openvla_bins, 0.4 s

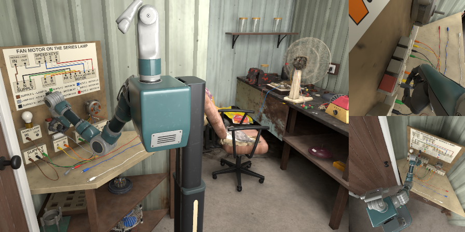R -640 88 1325, -58 78 21, 56 19 81, 0, tips 16 35 106, 20 56 108, 6 45 64, -10 43 57, -22 42 52. Base. Camera 1520, 0 -94 -35

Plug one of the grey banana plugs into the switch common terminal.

121 126 130 128 128 128 0 129 134 122 129 123 122 128 128 128 128 128 128 128 128 128 128 128 128
